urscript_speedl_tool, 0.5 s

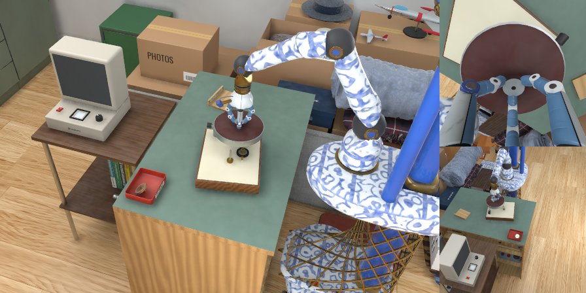R 109 1053 1266, 0 100 1, 7 -1 100, 29, tips 0 -22 146, 20 12 146, -19 11 146. Base. Camera 2070, 2 68 73, 100 -3 0

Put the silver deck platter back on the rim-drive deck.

speedl(in_tool([0.045, -0.155, 0.025, 0.00, 0.00, 0.00]), a=5)
rq_move(230)
set_thumb([0.000, 0.000, 0.000])
set_index([0.000, 0.000, 0.000])
set_middle([0.000, 0.000, 0.000])
set_base([0.000, 0.000, 0.000])
